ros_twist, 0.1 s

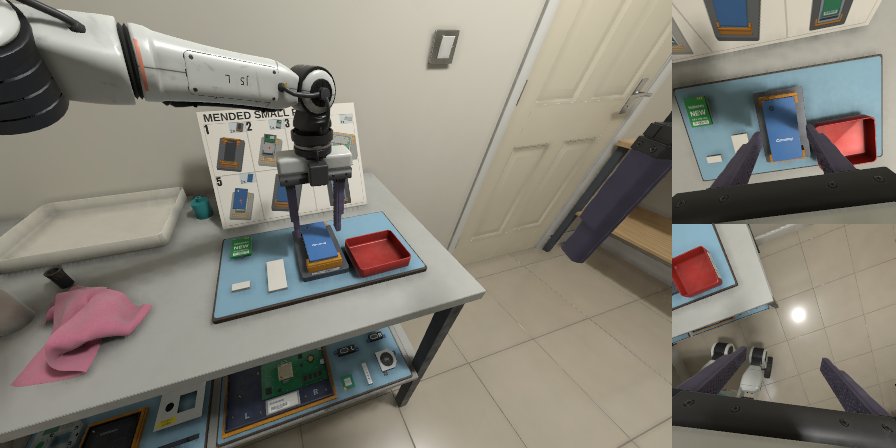R 391 -281 218, 0 0 -100, 0 -100 0, 128. L 533 130 85, 0 0 -100, 45 -89 0, 76. Base. Head 11 37. Camera 155 17 395, 78 15 -61, 19 -98 0

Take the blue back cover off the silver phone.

right_twist: {linear: {x: 0.000, y: 0.000, z: 0.000}, angular: {x: 0.00, y: 0.00, z: 0.00}}
right_gripper: {position: 0.128}
left_twist: {linear: {x: -0.014, y: 0.017, z: -0.072}, angular: {x: 0.00, y: 0.00, z: 0.10}}
left_gripper: {position: 0.076}
cmd_vel: {linear: {x: 0.000, y: 0.000}, angular: {z: 0.00}}
head: {pan: 0.00, tilt: 0.00}
